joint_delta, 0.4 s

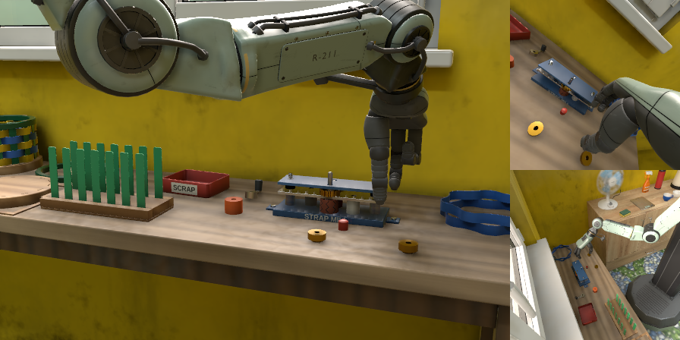R joints 57 22 76 25 -71 -45, 492 -461 85, 0 0 -100, 97 -26 0, 67, tips 19 13 149, 31 99 150, 8 99 150, -14 49 80. Torso joints 698. Camera -351 -340 304, 97 9 -23, 9 -100 0

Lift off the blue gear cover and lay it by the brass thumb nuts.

R414521498462525590501t500500500i500499500m500500500r500500500
